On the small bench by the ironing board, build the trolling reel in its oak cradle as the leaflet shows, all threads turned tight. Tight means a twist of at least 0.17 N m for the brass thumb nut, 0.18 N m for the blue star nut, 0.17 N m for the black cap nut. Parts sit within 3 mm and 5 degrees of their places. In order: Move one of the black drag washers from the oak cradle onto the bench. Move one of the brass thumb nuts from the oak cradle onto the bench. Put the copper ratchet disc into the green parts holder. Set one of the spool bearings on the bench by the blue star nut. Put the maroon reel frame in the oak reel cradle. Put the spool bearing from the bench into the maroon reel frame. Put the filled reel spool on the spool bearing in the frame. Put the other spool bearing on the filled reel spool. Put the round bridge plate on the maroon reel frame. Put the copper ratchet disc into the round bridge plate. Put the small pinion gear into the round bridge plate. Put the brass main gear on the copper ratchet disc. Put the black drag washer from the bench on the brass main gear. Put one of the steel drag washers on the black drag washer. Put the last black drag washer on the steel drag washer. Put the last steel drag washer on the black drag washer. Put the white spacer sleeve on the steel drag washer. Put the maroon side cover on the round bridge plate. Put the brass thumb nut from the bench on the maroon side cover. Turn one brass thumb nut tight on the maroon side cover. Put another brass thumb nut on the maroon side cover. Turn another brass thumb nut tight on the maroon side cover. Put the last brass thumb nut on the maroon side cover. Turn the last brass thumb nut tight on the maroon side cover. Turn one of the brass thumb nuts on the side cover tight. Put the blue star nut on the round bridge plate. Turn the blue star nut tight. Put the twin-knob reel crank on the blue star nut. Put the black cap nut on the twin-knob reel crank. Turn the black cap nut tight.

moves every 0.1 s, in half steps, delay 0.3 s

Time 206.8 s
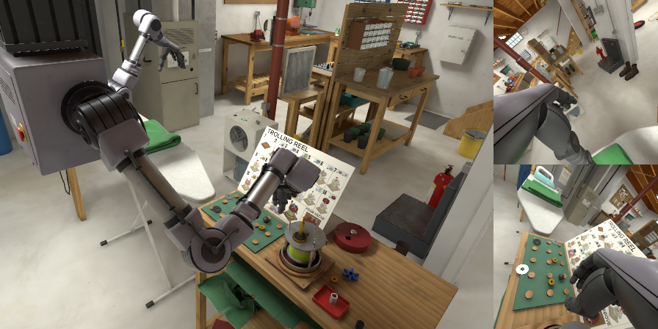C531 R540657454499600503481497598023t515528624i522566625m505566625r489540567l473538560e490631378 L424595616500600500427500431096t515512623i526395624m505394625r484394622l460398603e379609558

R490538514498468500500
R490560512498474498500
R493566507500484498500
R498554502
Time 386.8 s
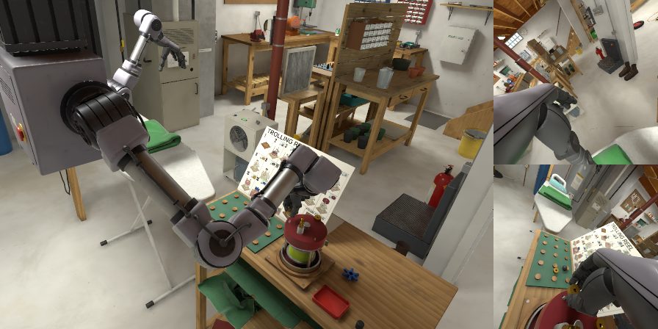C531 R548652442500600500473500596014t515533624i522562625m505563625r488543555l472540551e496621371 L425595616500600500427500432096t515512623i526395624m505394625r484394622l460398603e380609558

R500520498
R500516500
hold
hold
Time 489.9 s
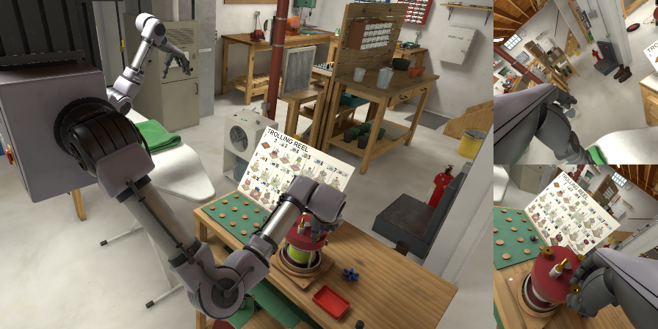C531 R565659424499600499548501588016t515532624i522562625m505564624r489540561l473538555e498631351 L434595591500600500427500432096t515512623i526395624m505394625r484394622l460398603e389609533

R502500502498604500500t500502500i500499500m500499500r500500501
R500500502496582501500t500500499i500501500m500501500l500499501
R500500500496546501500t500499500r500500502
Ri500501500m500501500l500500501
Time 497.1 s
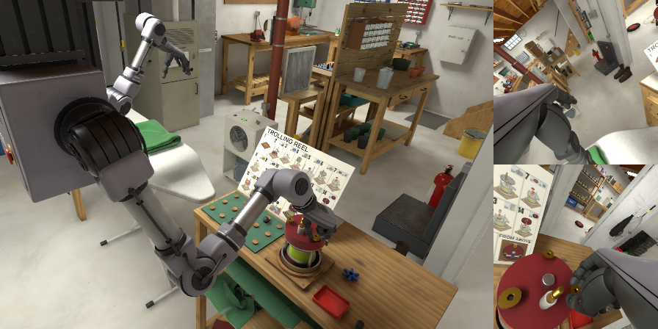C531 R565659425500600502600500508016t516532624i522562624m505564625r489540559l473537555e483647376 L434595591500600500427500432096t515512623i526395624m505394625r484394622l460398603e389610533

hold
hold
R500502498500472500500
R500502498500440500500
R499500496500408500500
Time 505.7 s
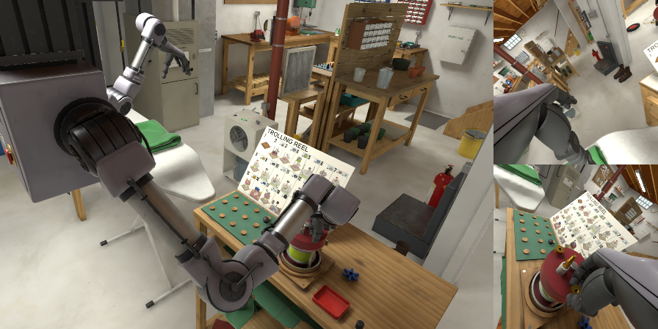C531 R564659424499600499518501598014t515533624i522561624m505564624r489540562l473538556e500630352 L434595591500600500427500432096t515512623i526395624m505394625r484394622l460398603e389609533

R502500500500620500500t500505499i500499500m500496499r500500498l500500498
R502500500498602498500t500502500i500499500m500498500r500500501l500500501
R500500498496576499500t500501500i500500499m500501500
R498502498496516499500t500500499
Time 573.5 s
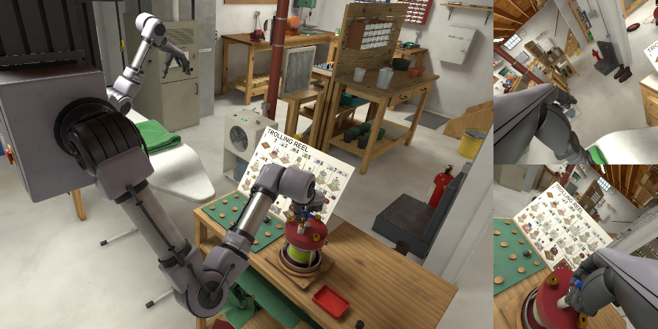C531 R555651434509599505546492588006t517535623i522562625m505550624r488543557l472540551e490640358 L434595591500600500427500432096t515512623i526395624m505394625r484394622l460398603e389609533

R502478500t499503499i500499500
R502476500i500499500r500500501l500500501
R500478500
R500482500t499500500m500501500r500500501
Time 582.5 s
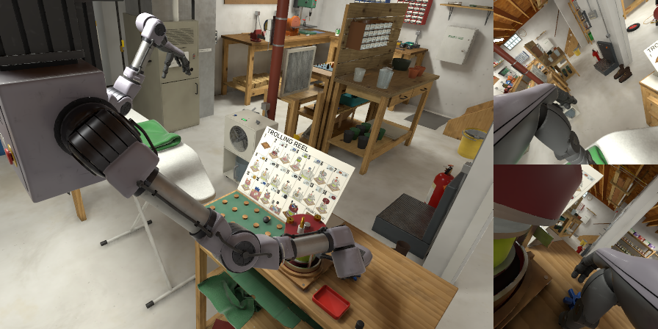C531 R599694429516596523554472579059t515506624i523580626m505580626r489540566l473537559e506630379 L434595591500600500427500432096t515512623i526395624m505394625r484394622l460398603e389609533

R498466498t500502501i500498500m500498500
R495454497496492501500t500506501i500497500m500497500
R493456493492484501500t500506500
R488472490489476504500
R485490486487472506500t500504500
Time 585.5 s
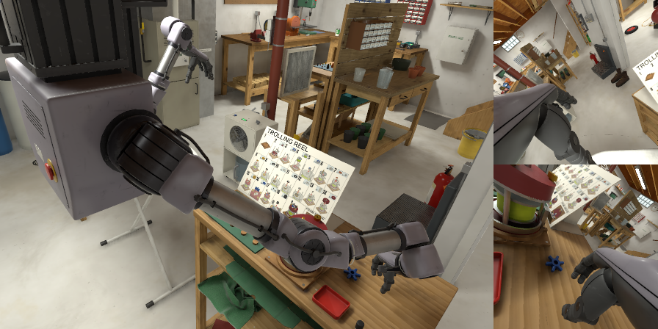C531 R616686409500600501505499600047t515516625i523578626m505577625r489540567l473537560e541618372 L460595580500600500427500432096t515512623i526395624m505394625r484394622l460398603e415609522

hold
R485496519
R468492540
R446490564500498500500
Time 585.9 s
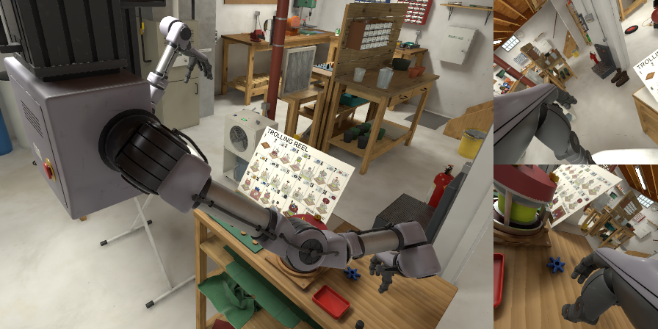C531 R614686410500600501505499600047t515516625i523578626m505577625r489540567l473537560e540618372 L459595580500600500427500432096t515512623i526395624m505394625r484394622l460398603e414609522

R440486575500498500500
R448498564
R470514538
R487514516
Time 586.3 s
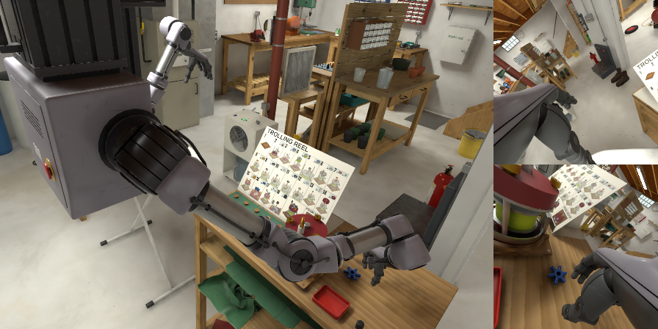C531 R609685417500600500504500600047t515516625i523578626m505577625r489540567l473537560e534626370 L459595580500600500427500432096t515512623i526395624m505394625r484394622l460398603e414609522

hold
hold
hold
hold
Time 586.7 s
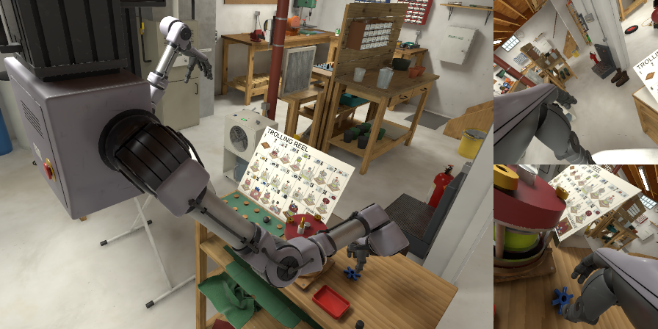C531 R601686426500600500504500600047t515516625i523578626m505577625r489540567l473537560e529631372 L459595580500600500427500432096t515512623i526395624m505394625r484394622l460398603e414609522

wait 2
R500516500498498500500
R500532500
R500542500500498500500
R500544500
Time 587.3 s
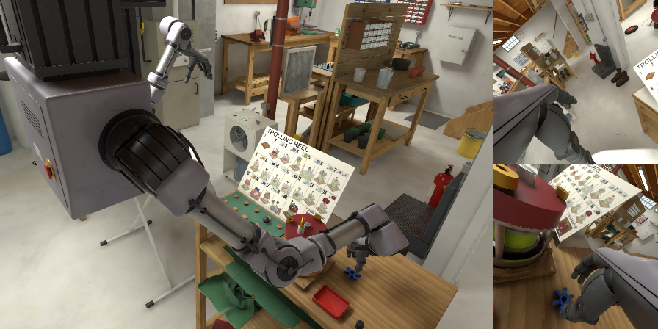C531 R601686426500600500504500600047t515516625i523578626m505577625r489540567l473537560e529632372 L459595580500600500427500432096t515512623i526395624m505394625r484394622l460398603e414609522

R500536500
R500524500
R500512500
hold
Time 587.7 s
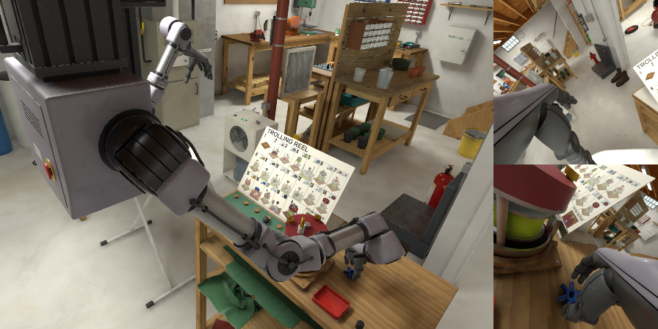C531 R601695426500600500502500600047t515516625i523578626m505577625r489540567l473537560e529631376 L459595580500600500427500432096t515512623i526395624m505394625r484394622l460398603e414609522

hold
Rt500503500i500498500m500498500
Rt500506500i500495500m500495500
Rm500495500
Rt500505500i499495500m500495500
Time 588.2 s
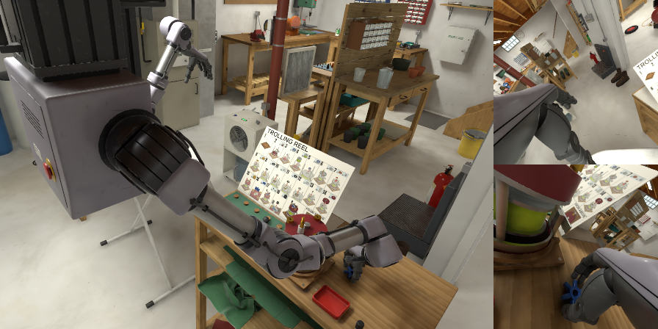C531 R601697426500600500502500600047t515516625i523578626m505577625r489540567l473537560e529630377 L459595580500600500427500432096t515512623i526395624m505394625r484394622l460398603e414609522

Rt500505500i499494500m500495500
Rt500500499i500499500m500495500
Rt500499500m500495500
Rm500495500
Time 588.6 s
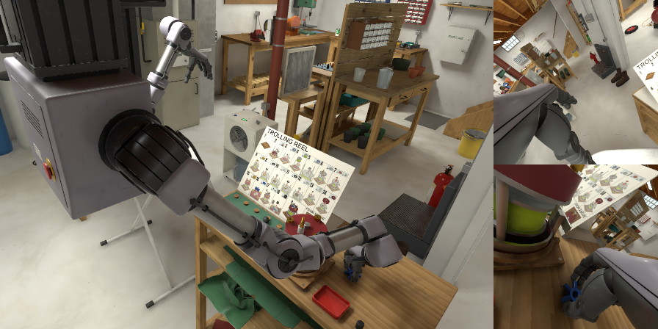C531 R601697426500600500502500600037t515521625i523574626m505572625r489540567l473537560e529630377 L459595580500600500427500432096t515512623i526395624m505394625r484394622l460398603e414609522

Rm500495500
Rm500494500
Rm500494500
Rm500494500
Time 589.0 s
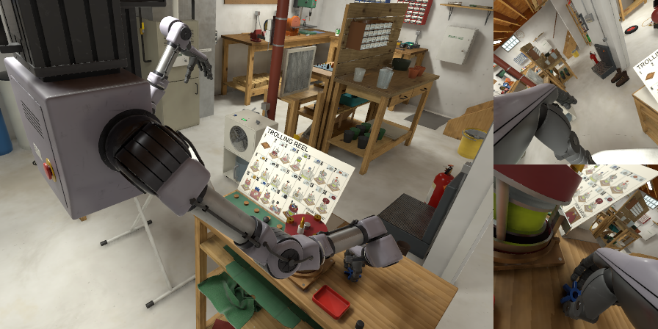C531 R601697426500600500502500600035t515520625i523573626m505566626r489540567l473537560e529630377 L459595580500600500427500432096t515512623i526395624m505394625r484394622l460398603e414609522

Rm500494500
Rt501510498i500495499m500496498r500500499l500500499
Rt501519496i499491498m500494496r500500497l500500497
Rt502526493i499489497m500491494
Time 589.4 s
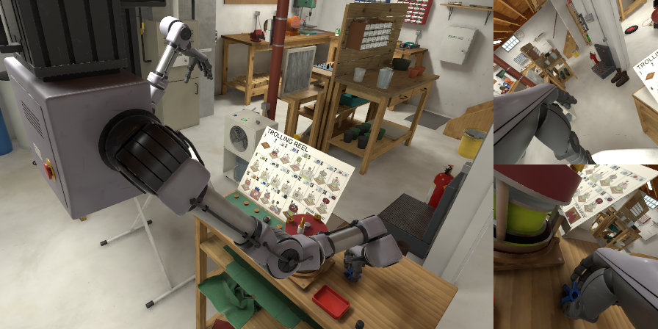C531 R601697426500600500502500600032t515519625i523573626m505561626r489540567l473537560e529630377 L459595580500600500427500432096t515512623i526395624m505394625r484394622l460398603e414609522

Rt502523494r500500497
Rt501515497i499492499m500493497r500500497l500500498
Rr500500497l500500498
Rr500500497l500500498
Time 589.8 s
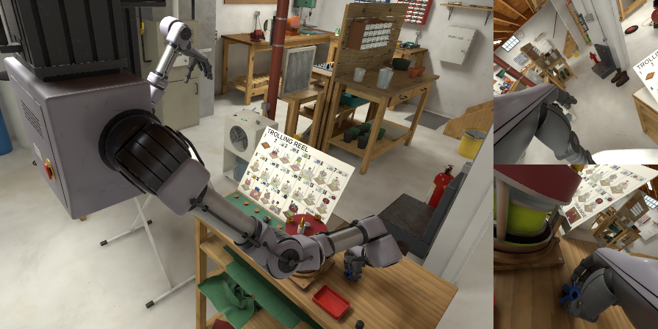C531 R601697426500600500502500600027t515523624i523571625m505559625r489540564l473538558e529630377 L459595580500600500427500432096t515512623i526395624m505394625r484394622l460398603e414609522

Ri499491498r500500497l500500498
R500496500
R500478500r500501497l500501498
R500456498
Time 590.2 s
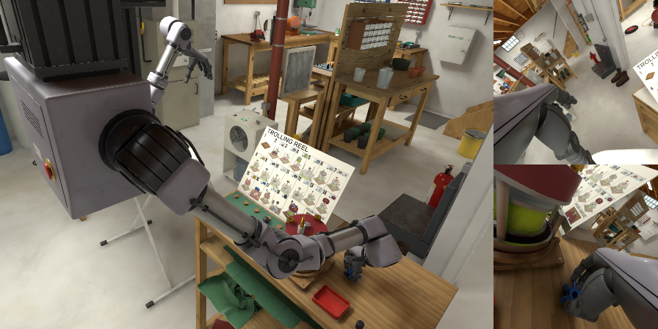C531 R601697426500600500502500600027t515523624i523571626m505559625r489540561l473537555e529630377 L459595580500600500427500432096t515512623i526395624m505394625r484394622l460398603e414609522

R493430497500504500500
R483410495500510500500r500501499l500501498
R470400493500518500500t501517496i499491498m500492497
R462396490500524502500t501520495i499490497m500491496r500501499
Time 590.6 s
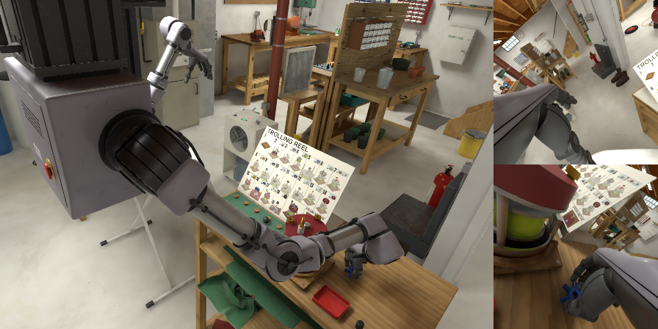C531 R601692426500600500502500600027t515523624i523570625m505559625r488541557l473538553e529631375 L459595580500600500427500432096t515512623i526395624m505394625r484394622l460398603e414609522

R458396491500526502500t502522494i499489497m500490496r500501499l500501499
R460394491500526502500
R460394491500524502500
R460394491500524502500
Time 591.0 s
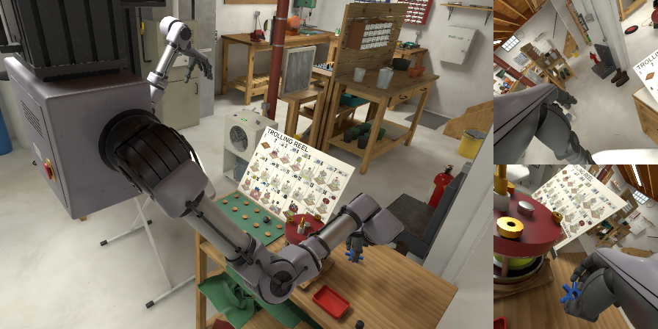C531 R595672425501600500514500599026t515523624i523570625m505559625r488542556l472539551e524635363 L459595580500600500427500432096t515512623i526395624m505394625r484394622l460398603e414609522

R458394491500526502500
R460398491500526502500
R468418491500520502500
R477438494500514502500
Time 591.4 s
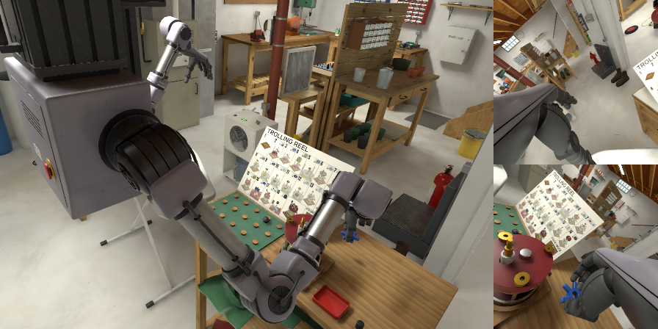C531 R587650423501600500532500595026t515523624i523570625m505559625r488543556l472540551e524634353 L459595580500600500427500432096t515512623i526395624m505394625r484394622l460398603e414609522

R489466498
hold
Rt501518496i499490498m500492496
Rt501515497i499492498m500494497
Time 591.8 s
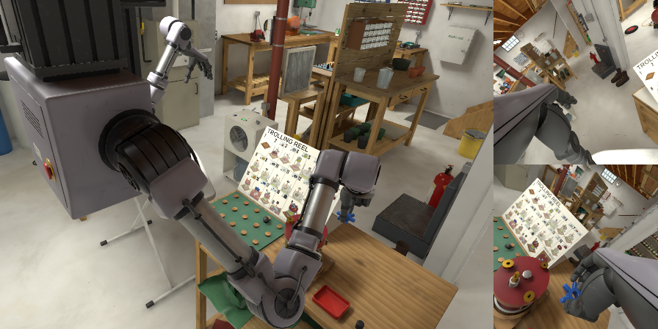C531 R580633421500600500545500589026t515523624i523570625m505559625r488543556l472540551e527631348 L459595580500600500427500432096t515512623i526395624m505394625r484394622l460398603e414609522

B499501500
B496509500
R498500500 B490523500
B484538500
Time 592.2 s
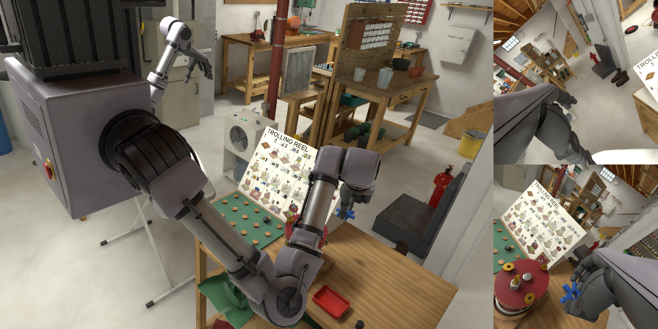C531 R580631421500600500546500589026t515523624i523570625m505559625r488543556l472540551e527630349 L459595580500600500427500432096t515512623i526395624m505394625r484394622l460398603e414609522

B480547500
B480547500
B483539500
B489526500
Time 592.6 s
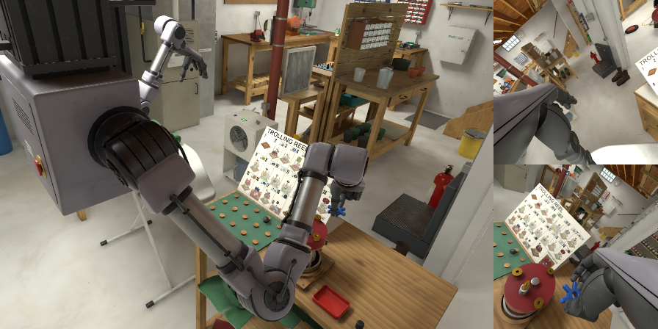C531 R571631425499600500546500589027t515523624i523570625m505559625r488543556l472540551e519630352 L451595584500600500427500432096t515512623i526395624m505394625r484394622l460398603e406609526

hold
hold
hold
hold
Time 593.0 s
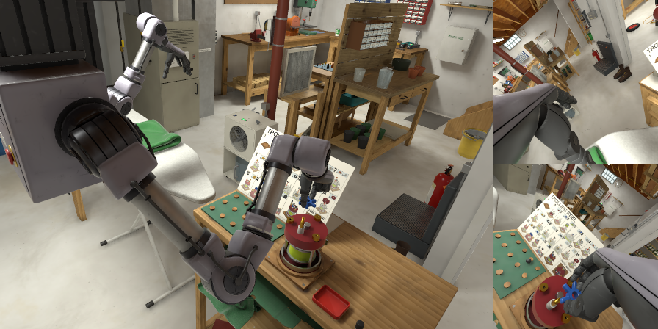C531 R554632432499600500546500589027t515523624i523570625m505559625r488543556l472540551e503630359 L434595591500600500427500432096t515512623i526395624m505394625r484394622l460398603e389609533

hold
hold
R500516502
R501532504
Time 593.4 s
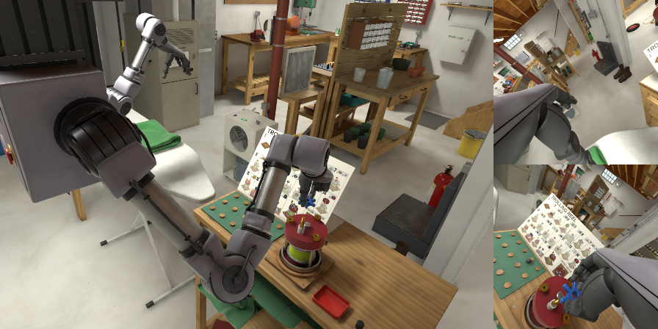C531 R555631432500600500546500589027t515523624i523570625m505559625r488543556l472540551e503630359 L434595591500600500427500432096t515512623i526395624m505394625r484394622l460398603e389609533

R501540506
R501540506
R501542506
R501540506500502498500
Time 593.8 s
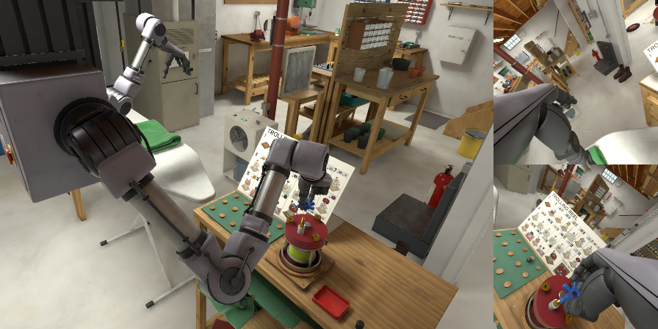C531 R555636433499600500546500589027t515523624i523570625m505559625r488543556l472540551e501632360 L434595591500600500427500432096t515512623i526395624m505394625r484394622l460398603e389609533

R501532504
R500526502
R500520500
R500518500
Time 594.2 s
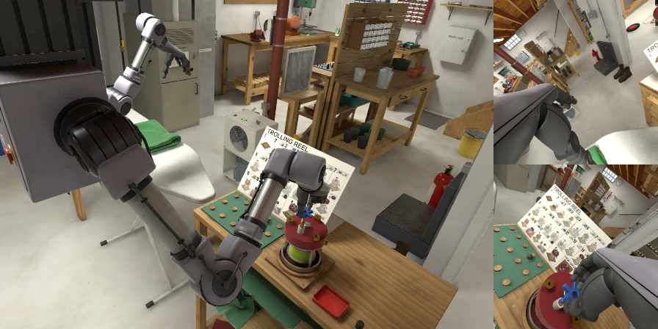C531 R555644434500600500547500588027t515523624i523570625m505559625r488543556l472540551e497636362 L434595591500600500427500432096t515512623i526395624m505394625r484394622l460398603e389609533

R500512500
hold
hold
hold
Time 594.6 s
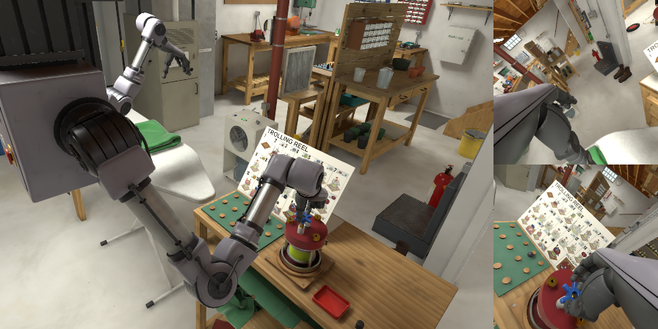C531 R555648434500600500547500588027t515523624i523570625m505559625r488543556l472540551e494638362 L434595591500600500427500432096t515512623i526395624m505394625r484394622l460398603e389609533

hold
hold
R500500498
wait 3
R502502500
R502504500
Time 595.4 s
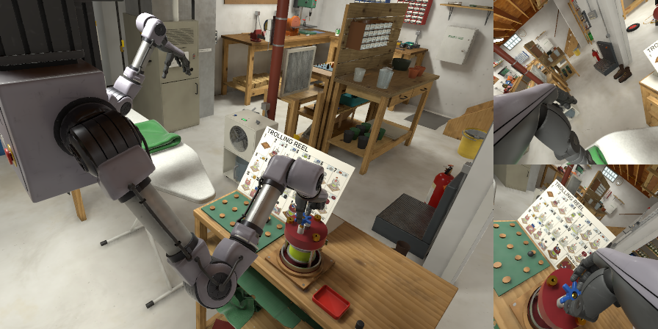C531 R555648434500600500547500588027t515523624i523570625m505559625r488543556l472540551e494638362 L434595591500600500427500432096t515512623i526395624m505394625r484394622l460398603e389609533

R500506500
R500508500
R500508500
R500508500
R500510500
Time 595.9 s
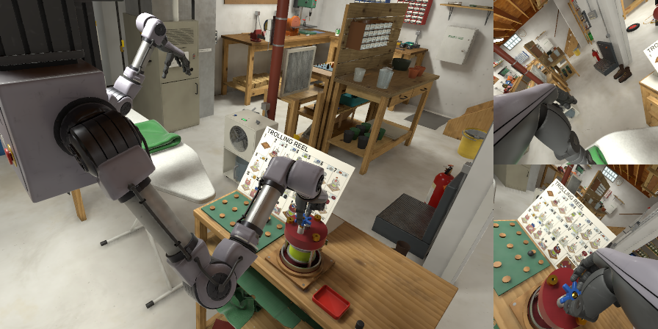C531 R555649434500600500547500588027t515523624i523570625m505559625r488543556l472540551e494638362 L434595591500600500427500432096t515512623i526395624m505394625r484394622l460398603e389609533

R500512500
R500510500
R500510500
hold
